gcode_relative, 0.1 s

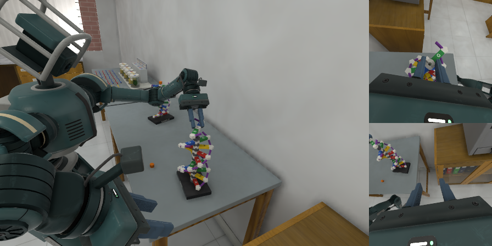R 480 -411 1132, 55 46 -70, 64 -77 0, 44. L 552 31 1080, 22 -69 -69, -95 -31 1, 24. Base. Camera 529 -630 1429, -4 89 -46, 100 6 4

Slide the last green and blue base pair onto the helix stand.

T2 G91 G1 X0.0 Y-0.1 Z-7.2 A0.0 B0.0 C0.0 S15.4
